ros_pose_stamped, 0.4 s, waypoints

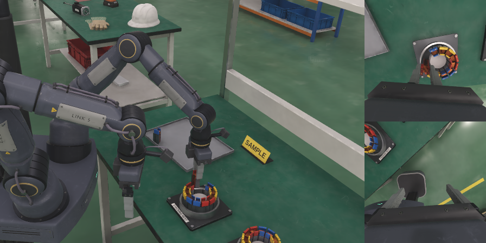R 361 -261 266, 0 0 -100, 0 -100 0, 110. L 534 53 116, 0 1 -100, 32 -95 -1, 23. Base. Camera 501 -1064 980, -2 86 -51, 100 5 4
right_pose: {position: {x: 0.3612, y: -0.2614, z: 0.2659}, orientation: {x: -1.000, y: 0.000, z: 0.001, w: 0.000}}
right_gripper: {position: 0.1100}
left_pose: {position: {x: 0.5335, y: 0.0529, z: 0.1157}, orientation: {x: -0.987, y: -0.162, z: 0.002, w: 0.003}}
left_gripper: {position: 0.0229}
base: {forward: 0.0000, left: 0.0000, turn_left: 0.000}

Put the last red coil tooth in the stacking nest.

right_pose: {position: {x: 0.3612, y: -0.2615, z: 0.2659}, orientation: {x: -1.000, y: 0.000, z: 0.002, w: 0.000}}
left_pose: {position: {x: 0.5333, y: 0.0499, z: 0.0926}, orientation: {x: -0.987, y: -0.162, z: 0.002, w: 0.003}}
left_gripper: {position: 0.0000}
